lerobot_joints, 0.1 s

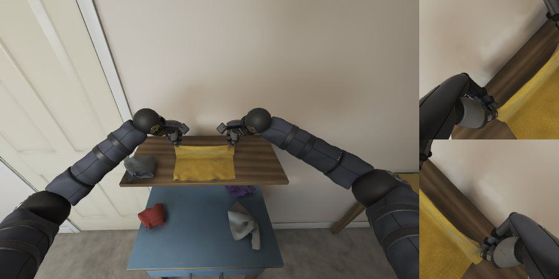R joints 71 31 -66 92 -135 69 -138, 657 -90 1217, 13 4 -99, 95 26 14, 0, tips 14 37 125, 21 49 125, 4 48 126, -12 47 122, -28 49 109. L joints 60 31 -49 95 39 -76 32, 653 130 1218, 14 -3 -99, -96 25 -14, 0, tips 15 -38 125, 21 -51 126, 4 -51 126, -12 -47 122, -28 -49 109. Torso joints 914. Base. Head 0 38. Camera 136 0 1639, 79 0 -62, 0 -100 0
{"right_j1.pos": 71.0, "right_j2.pos": 30.9, "right_j3.pos": -66.2, "right_j4.pos": 92.1, "right_j5.pos": -135.5, "right_j6.pos": 69.2, "right_j7.pos": -137.6, "right_grip.pos": 0, "right_thumb_x.pos": 14.4, "right_thumb_y.pos": 36.6, "right_thumb_z.pos": 125.2, "right_index_x.pos": 21.3, "right_index_y.pos": 49.0, "right_index_z.pos": 125.2, "right_middle_x.pos": 4.2, "right_middle_y.pos": 48.3, "right_middle_z.pos": 126.0, "right_ring_x.pos": -12.3, "right_ring_y.pos": 46.8, "right_ring_z.pos": 121.7, "right_little_x.pos": -27.5, "right_little_y.pos": 49.1, "right_little_z.pos": 108.7, "left_j1.pos": 59.5, "left_j2.pos": 30.7, "left_j3.pos": -48.8, "left_j4.pos": 94.9, "left_j5.pos": 39.1, "left_j6.pos": -76.0, "left_j7.pos": 32.1, "left_grip.pos": 0, "left_thumb_x.pos": 15.1, "left_thumb_y.pos": -37.7, "left_thumb_z.pos": 125.0, "left_index_x.pos": 21.3, "left_index_y.pos": -51.2, "left_index_z.pos": 125.7, "left_middle_x.pos": 4.1, "left_middle_y.pos": -50.8, "left_middle_z.pos": 126.0, "left_ring_x.pos": -12.3, "left_ring_y.pos": -47.0, "left_ring_z.pos": 121.6, "left_little_x.pos": -27.6, "left_little_y.pos": -49.1, "left_little_z.pos": 109.2, "t1.pos": 914.5, "forward.pos": 0.0, "left.pos": 0.0, "turn_left.pos": 0.0, "pan.pos": -0.1, "tilt.pos": 38.0}

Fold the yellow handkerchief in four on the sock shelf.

{"right_j1.pos": 69.2, "right_j2.pos": 33.0, "right_j3.pos": -66.5, "right_j4.pos": 97.0, "right_j5.pos": -137.9, "right_j6.pos": 69.2, "right_j7.pos": -134.6, "right_grip.pos": 0, "right_thumb_x.pos": 16.5, "right_thumb_y.pos": 52.3, "right_thumb_z.pos": 120.3, "right_index_x.pos": 20.2, "right_index_y.pos": 41.0, "right_index_z.pos": 122.4, "right_middle_x.pos": 4.6, "right_middle_y.pos": 43.6, "right_middle_z.pos": 123.5, "right_ring_x.pos": -12.3, "right_ring_y.pos": 47.3, "right_ring_z.pos": 121.6, "right_little_x.pos": -27.5, "right_little_y.pos": 49.1, "right_little_z.pos": 108.7, "left_j1.pos": 57.6, "left_j2.pos": 33.1, "left_j3.pos": -49.7, "left_j4.pos": 99.6, "left_j5.pos": 37.7, "left_j6.pos": -75.1, "left_j7.pos": 35.1, "left_grip.pos": 0, "left_thumb_x.pos": 16.1, "left_thumb_y.pos": -52.0, "left_thumb_z.pos": 120.1, "left_index_x.pos": 20.3, "left_index_y.pos": -42.4, "left_index_z.pos": 122.3, "left_middle_x.pos": 4.4, "left_middle_y.pos": -46.8, "left_middle_z.pos": 124.1, "left_ring_x.pos": -12.3, "left_ring_y.pos": -46.4, "left_ring_z.pos": 121.6, "left_little_x.pos": -27.5, "left_little_y.pos": -49.0, "left_little_z.pos": 109.2, "t1.pos": 914.0, "forward.pos": 0.0, "left.pos": 0.0, "turn_left.pos": 0.0, "pan.pos": 0.0, "tilt.pos": 38.0}
